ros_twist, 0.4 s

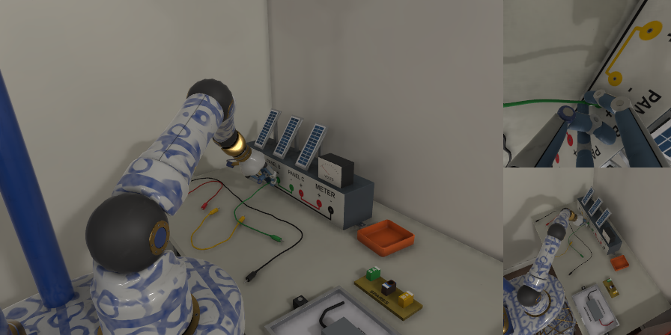R 595 453 47, 60 0 -80, 80 -2 60, 15, tips 0 28 100, 9 -1 145, -10 -2 146. Base. Camera -7 -477 579, 46 80 -40, 85 -52 -7

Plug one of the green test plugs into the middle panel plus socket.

twist: {linear: {x: -0.036, y: 0.003, z: -0.005}, angular: {x: 0.00, y: 0.00, z: 0.00}}
gripper: {position: 0.023}
thumb: {thumb_x: 0.000, thumb_y: 0.000, thumb_z: 0.000}
index: {index_x: 0.000, index_y: 0.000, index_z: 0.000}
middle: {middle_x: 0.000, middle_y: 0.000, middle_z: 0.000}
cmd_vel: {linear: {x: 0.000, y: 0.000}, angular: {z: 0.000}}
